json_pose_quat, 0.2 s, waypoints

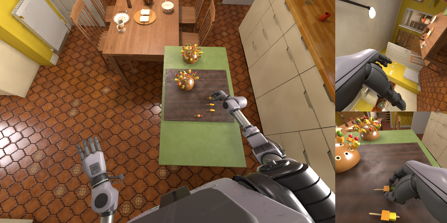R 443 -485 22, 24 52 -82, 76 -63 -17, 4, tips 15 33 125, 22 61 126, 5 44 74, -11 40 66, -27 38 59. L 331 314 261, 68 42 -61, -73 29 -62, 96, tips 15 12 123, 26 -105 124, 5 -106 125, -16 -106 122, -40 -102 103. Base. Camera 209 -19 840, 29 -11 -95, -35 -94 0
{"right": {"position": [0.443, -0.485, 0.022], "rotation": [0.198, -0.872, -0.385, -0.227], "gripper": 0.004, "thumb": [0.015, 0.033, 0.125], "index": [0.022, 0.061, 0.126], "middle": [0.005, 0.044, 0.074], "ring": [-0.011, 0.040, 0.066], "little": [-0.027, 0.038, 0.059]}, "left": {"position": [0.331, 0.314, 0.261], "rotation": [0.438, -0.593, 0.672, -0.076], "gripper": 0.096, "thumb": [0.015, 0.012, 0.123], "index": [0.026, -0.105, 0.124], "middle": [0.005, -0.106, 0.125], "ring": [-0.016, -0.106, 0.122], "little": [-0.040, -0.102, 0.103]}, "base": [0.000, 0.000, 0.000]}

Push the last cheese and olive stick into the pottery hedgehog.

{"right": {"position": [0.444, -0.484, 0.031], "rotation": [0.195, -0.872, -0.386, -0.228], "gripper": 0.000, "thumb": [0.017, 0.057, 0.115], "index": [0.020, 0.040, 0.116], "middle": [0.005, 0.044, 0.071], "ring": [-0.011, 0.040, 0.063], "little": [-0.027, 0.038, 0.058]}, "left": {"position": [0.331, 0.315, 0.260]}}
